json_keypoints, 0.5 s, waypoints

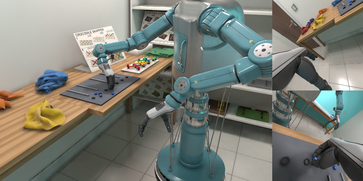R 510 -101 25, 0 0 -100, -36 93 0, 8, tips 15 34 125, 24 58 126, 6 57 126. L 348 400 27, 0 0 -100, -100 0 0, 96, tips 15 12 123, 21 -106 124, 4 -106 125. Base. Camera 540 1181 569, -13 -90 -41, -99 14 0
{"right": {"points": [510.4, -101.1, 144.7, 515.2, -114.1, 24.7, 505.1, -87.7, 24.7], "thumb": [15.3, 34.1, 125.1], "index": [24.5, 57.5, 126.1], "middle": [6.0, 57.4, 126.4]}, "left": {"points": [348.1, 399.7, 147.4, 290.0, 399.8, 27.4, 406.0, 399.7, 27.4], "thumb": [15.2, 12.0, 123.1], "index": [21.2, -105.6, 124.2], "middle": [4.1, -106.2, 125.3]}, "base": [0.0, 0.0, 0.000]}

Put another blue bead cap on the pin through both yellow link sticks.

{"right": {"points": [510.5, -101.2, 154.6, 513.8, -110.5, 34.6, 506.7, -91.8, 34.6], "thumb": [16.3, 42.6, 122.1], "index": [23.6, 53.8, 124.2], "middle": [6.0, 53.1, 123.5]}, "left": {"points": [348.4, 399.8, 147.4, 290.3, 399.8, 27.5, 406.3, 399.7, 27.4]}}
